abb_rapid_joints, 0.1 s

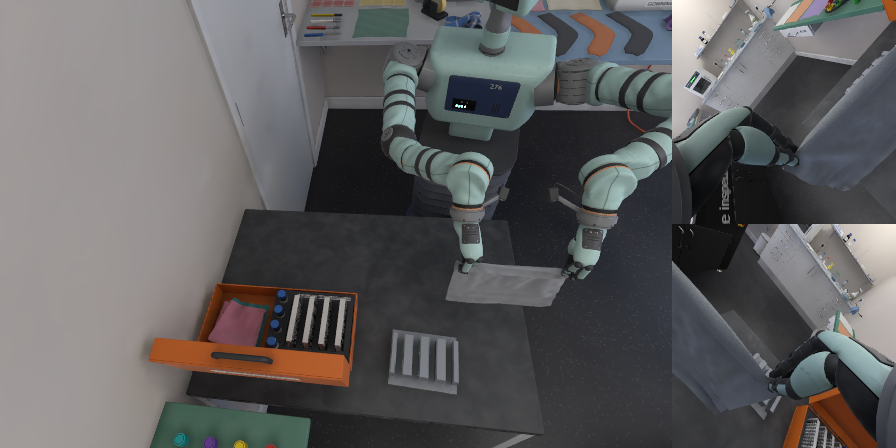R joints 90 10 -28 55 66 -104 61, 649 41 266, 0 0 -100, 96 27 0, 0, tips 12 31 105, 18 41 105, 2 41 105. L joints 114 69 -100 94 100 -70 81, 607 241 268, 0 -1 -100, -99 -13 0, 0, tips 11 -33 106, 18 -43 106, 4 -43 107. Torso joints 243. Base. Camera 1118 -35 1010, -54 -25 -80, -32 94 -8
T_ROB_R: MoveAbsJ [89.6,9.5,-28.2,54.9,65.7,-104.3,60.6], vmax, fine, tool0;
T_ROB_R: g_MoveTo 0.0;
T_ROB_R: Set_thumb [11.9,30.6,105.0];
T_ROB_R: Set_index [17.9,40.5,105.0];
T_ROB_R: Set_middle [2.5,41.1,104.6];
T_ROB_L: MoveAbsJ [113.9,68.6,-99.7,93.6,100.1,-70.1,81.1], vmax, fine, tool0;
T_ROB_L: g_MoveTo 0.0;
T_ROB_L: Set_thumb [11.5,-33.0,106.0];
T_ROB_L: Set_index [18.2,-43.1,105.8];
T_ROB_L: Set_middle [4.0,-42.9,106.8];
Set_torso [243.5];
Set_base [0.0,0.0,0.0];

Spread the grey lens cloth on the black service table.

T_ROB_R: MoveAbsJ [89.5,9.5,-28.4,54.5,65.5,-103.7,60.2], vmax, fine, tool0;
T_ROB_R: Set_thumb [15.3,53.9,95.3];
T_ROB_R: Set_index [16.0,25.9,98.3];
T_ROB_R: Set_middle [3.7,34.9,101.3];
T_ROB_L: MoveAbsJ [113.6,68.5,-99.7,93.5,99.7,-69.8,81.1], vmax, fine, tool0;
T_ROB_L: Set_thumb [15.6,-60.9,95.1];
T_ROB_L: Set_index [15.8,-25.8,98.7];
T_ROB_L: Set_middle [4.1,-33.1,101.6];
